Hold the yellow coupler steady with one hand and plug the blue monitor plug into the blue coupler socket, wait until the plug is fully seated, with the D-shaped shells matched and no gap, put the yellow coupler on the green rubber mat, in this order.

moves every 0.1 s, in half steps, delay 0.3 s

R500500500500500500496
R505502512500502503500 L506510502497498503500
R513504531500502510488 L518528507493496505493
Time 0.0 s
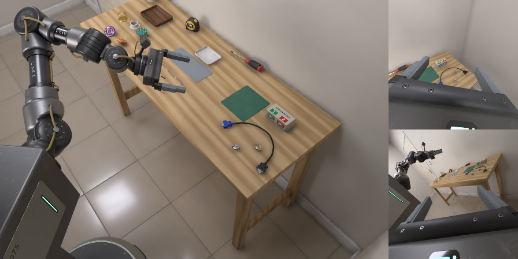C552 R469706286515507599594530484110e413739198 L487672438596529494489516402110e367646474

R523508558500504518500 L535552514487494510500
R533514579500506526491 L550574521481492513490
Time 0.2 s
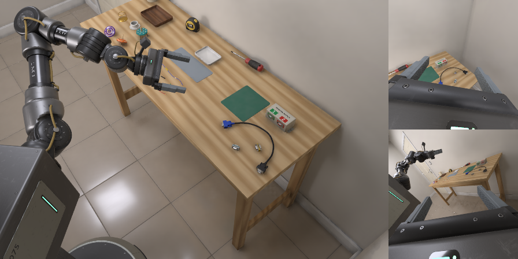C552 R469706286515507599594531484106e413739198 L488672438595530495490516402110e367646474

R540518596501508530500 L559588526476488516500
R542518603502510533491 L561596527475488518495
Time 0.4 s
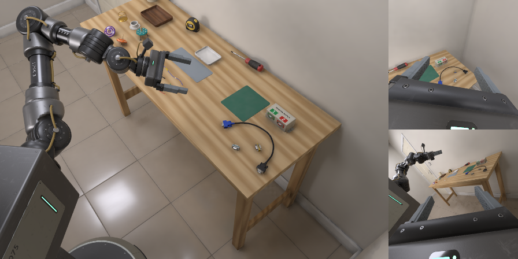C552 R471707291515508599592536483098e417739202 L490677439595532495491512401103e371648475

R543518605500510534500 L562598525476488519500
R541516607500510534491 L563598524476488519493
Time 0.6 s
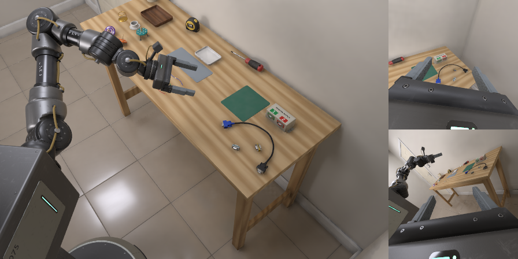C552 R475708300517509598587545481089e422741208 L496685441593537496494504400097e378651478

R543518608499510536500e552504595 L564598517478486521500
R543520608499510536491 L566598511481488520494
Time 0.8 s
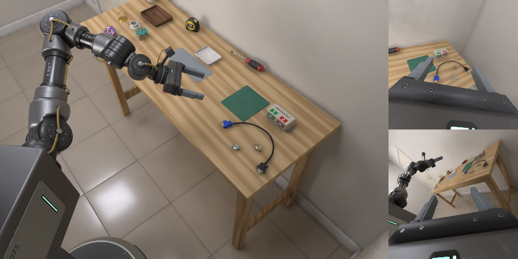C552 R479710311519510598581555479080e428742216 L502695444590542496498495400092e386657480

R543520608499510536500 L570598500485488521500
R544520607500512534491 L569596492490490525492
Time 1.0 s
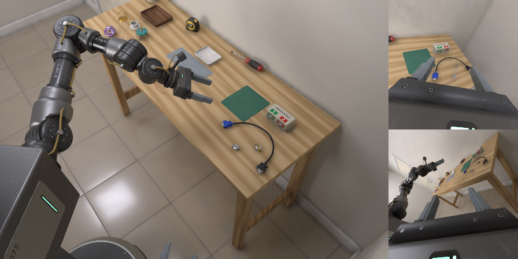C552 R483712321520513597573564476071e433742225 L509705446587548496503487401085e394664481

R544520607500512534500 L569592476496490527500
R544520607500510534491 L570586462501494527493
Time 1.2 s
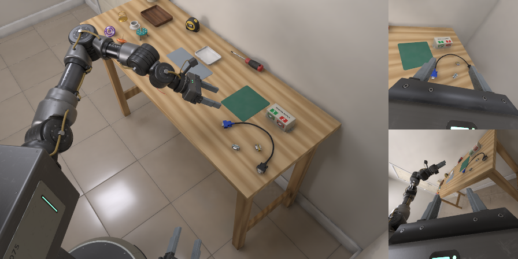C552 R488714332521515597564572474062e437742234 L516714446584554497508482402079e404677481

R544518607500510534500 L570578444508496528500e635578425
R544518607499512536493 L566570433515500528494e634530419
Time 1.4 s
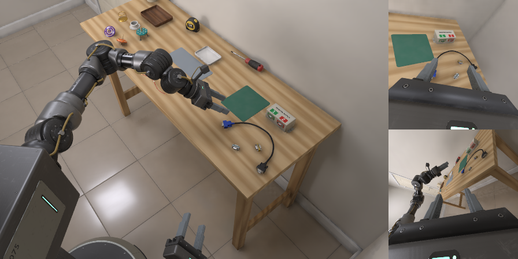C552 R492716342523517596555579472053e441741243 L522724445579562498513480403071e416694477

R540518603500510534500 L562558432518500528500e622500422
R537516593500510531497 L557552438518500525500e606482425
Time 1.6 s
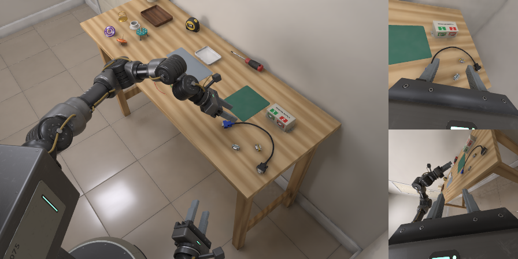C552 R497717353523520595544585471044e444738252 L529733440572569499516483403064e429703470

R530514577500508526500 L546542447515500520500e582480435
R523510558500508518500 L533530460511500515500e560480449
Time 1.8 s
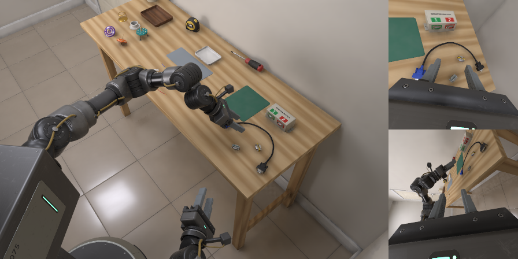C552 R501719363524523594533590470037e446735262 L535739433565576503516490402058e441703462

R513508534501504511500 L519516477506500508500e535482470
L508506491503500503497
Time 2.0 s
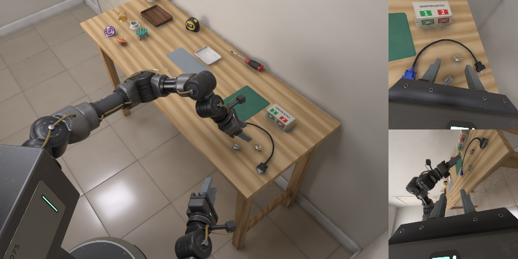C552 R504721371524525594524592469034e448732269 L540744427560580507517496401058e450701455

L501500498502500501500
hold
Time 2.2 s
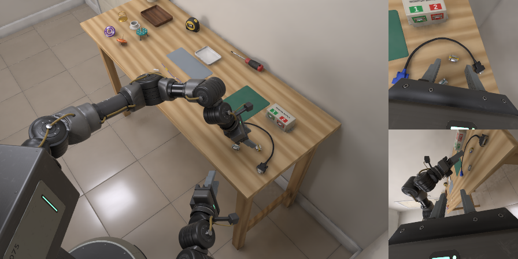C552 R505721376524526594519593469034e448730273 L543746425557582509517499401058e454700451

hold
hold
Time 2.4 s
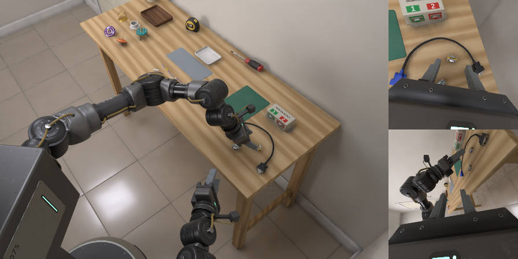C552 R506722376524526594519593469034e448730273 L543746425557582510517500401055e454699451

hold
L506512502
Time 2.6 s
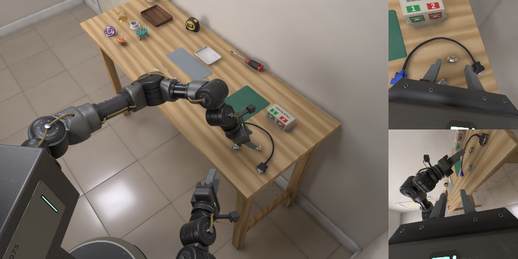C552 R506722376524526594519593469034e448730273 L543746424556582510517500401055e455699451

L516526503500500500493
L525542505
L527546504498502499490
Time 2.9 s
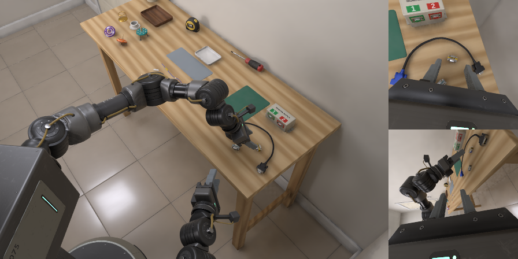C552 R506722376524526594519593469034e448730273 L543746425556582510517500401055e455699451

L525544505
L520536504
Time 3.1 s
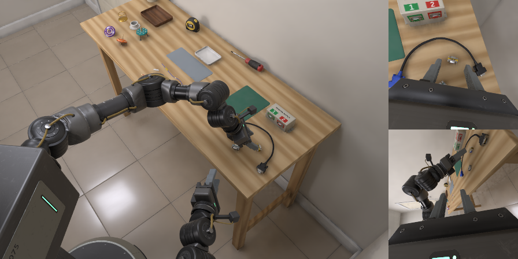C552 R506722376524526593519593469034e448730273 L546750425556582510517500401054e455701450

L516528503
L513520500
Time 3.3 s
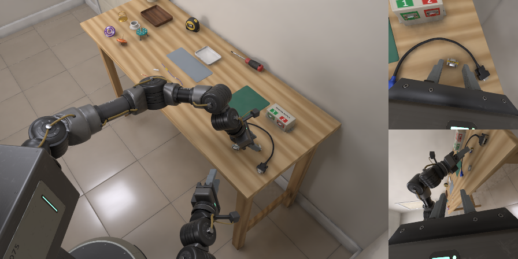C552 R506722376524526593519593469034e448730273 L548755426556582509516500401045e455703449

L507510501
hold
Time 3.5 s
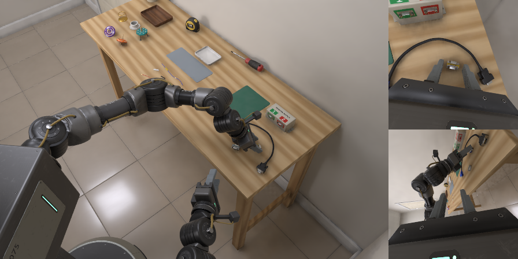C552 R506722376524526593519593469034e448730273 L550758426557582509516500401045e456704448

hold
L500500500500500500460
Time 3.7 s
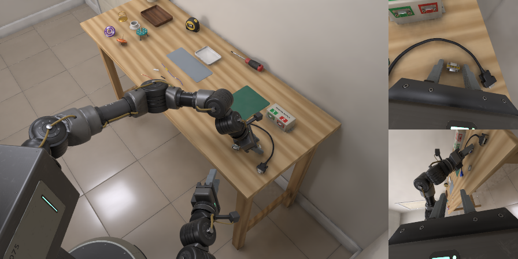C552 R506722376524526593519593469034e448730273 L551759426557582509516500401045e456705447

L500500500500500500460
L500500500500500500460
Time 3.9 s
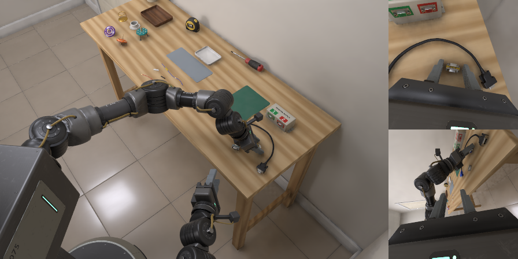C552 R506722376524526593519593469034e448730273 L551759426557582509516500401045e456705447

hold
L498496499
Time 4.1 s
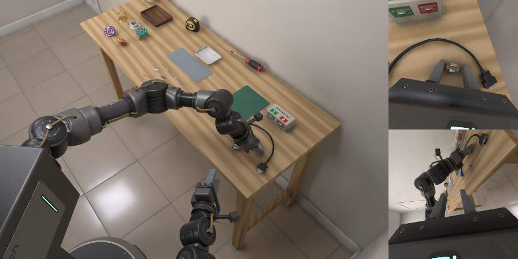C552 R506722376524526594519593469034e448730273 L551760426557582509516499401030e456705447

L497480497500502500500
L497464495500508497500
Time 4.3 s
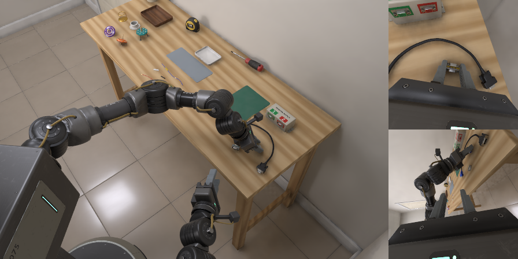C552 R506722376524526594519593469034e448730273 L551759426557582509516499401030e456705447

L492454491501518496500
L487456487499528494500
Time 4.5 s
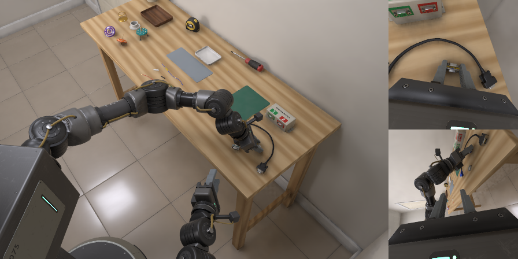C552 R506722376524526593519593469034e448730273 L551758426557582509516500401030e456704448

L483460483499536492500
L483464480499540492500
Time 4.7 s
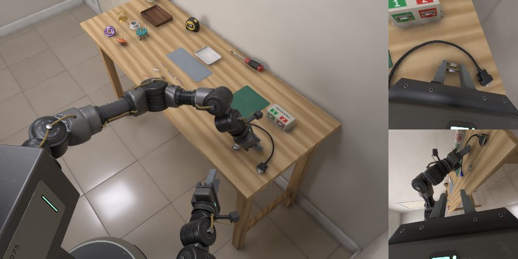C552 R506722376524526594519593469034e448730273 L550754425558581506511500401030e455703449

L481466479499540492500
L481466482499540492500
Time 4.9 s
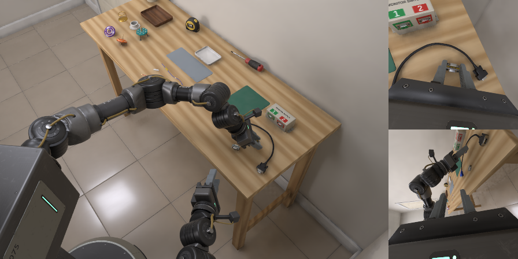C552 R506722376524526594519593469034e448730273 L549750424561580499499499400030e453701453

L478468479499540492500
L478472479498540490500
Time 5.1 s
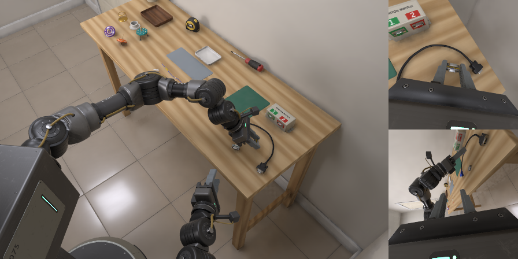C552 R506722376524526594519593469034e448730273 L547747422562578491485500401030e450700456

L477474478498540490500
L477478478499540492500
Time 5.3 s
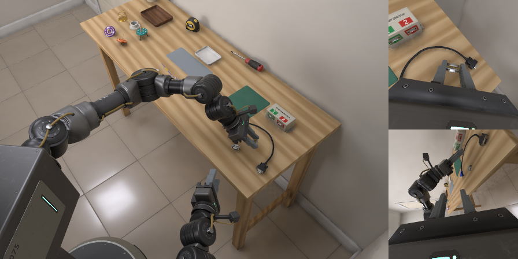C552 R506722376524526594519593469034e448730273 L545744420563576482472500404030e447699458

L474478478499540492500
L472480477499540492500
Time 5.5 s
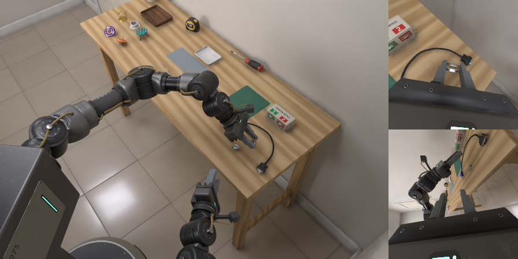C552 R506722376524526594519593469034e448730273 L543741418562574473460501409030e444699461

L471482479499540492500
L471482476499540492500
